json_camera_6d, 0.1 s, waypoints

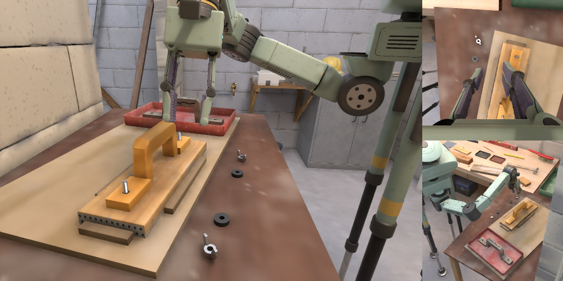R -37 -44 387, -10 99 5, -99 -10 2, 40. Base. Camera 1169, 2 -92 -38
{"arm": {"position": [-0.037, -0.044, 0.387], "rotation": [-0.027, 0.051, -0.998, -0.994, -0.104, 0.022], "gripper": 0.040}, "base": [0.000, 0.000, 0.000]}

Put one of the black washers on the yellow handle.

{"arm": {"position": [-0.006, 0.009, 0.381], "rotation": [0.061, 0.243, -0.968, -0.997, -0.041, -0.073], "gripper": 0.040}, "base": [0.000, 0.000, 0.000]}
